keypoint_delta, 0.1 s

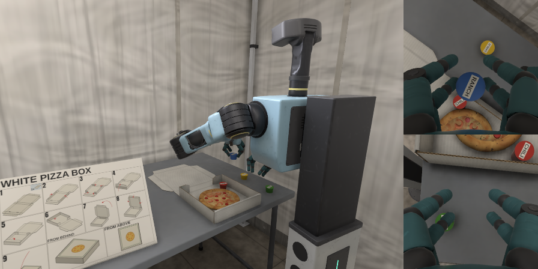R 277 447 1105, -35 88 -31, -66 0 75, 47, tips 19 -32 131, 19 31 131, -19 31 131, -19 -32 131. L 177 379 1200, 15 88 44, 95 0 -33, 32, tips 18 24 131, 19 -24 131, -19 -24 131, -19 24 131. Base. Camera 548, 0 23 97, 100 -1 0

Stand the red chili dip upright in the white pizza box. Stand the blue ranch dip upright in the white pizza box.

R501500500502500497496500504t500500500i500500500m500500500r500500500 L501500500504500499495499502t500501500i500500500m500528489r500472489 B496495506
